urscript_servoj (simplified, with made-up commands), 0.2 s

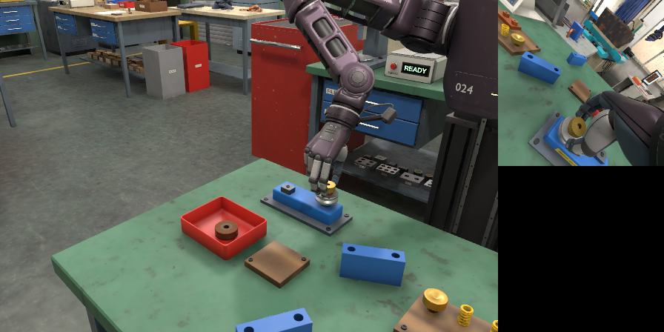R joints 119 37 -147 137 -149 54 -66, 418 -121 901, -1 0 -100, 99 15 -1, 37, tips 12 15 105, 20 64 106, 6 64 106, -9 34 56, -18 33 50. Torso joints 646. Base. Camera 967 306 1284, -57 -69 -45, -77 64 -1
servoj([2.0777, 0.6495, -2.5641, 2.3867, -2.5995, 0.9385, -1.1453])
rq_move(139)
set_thumb([0.012, 0.015, 0.105])
set_index([0.020, 0.064, 0.106])
set_middle([0.006, 0.064, 0.106])
set_ring([-0.009, 0.034, 0.056])
set_little([-0.018, 0.033, 0.050])
set_torso([0.646])
set_base([0.000, 0.000, 0.0000])

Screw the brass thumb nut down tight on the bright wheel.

servoj([2.0822, 0.7809, -2.5700, 2.3316, -2.6286, 0.6683, -1.5517])
rq_move(175)
set_thumb([0.012, 0.019, 0.105])
set_index([0.020, 0.057, 0.106])
set_middle([0.005, 0.058, 0.106])
set_little([-0.017, 0.033, 0.049])
set_base([0.000, 0.000, 0.0002])
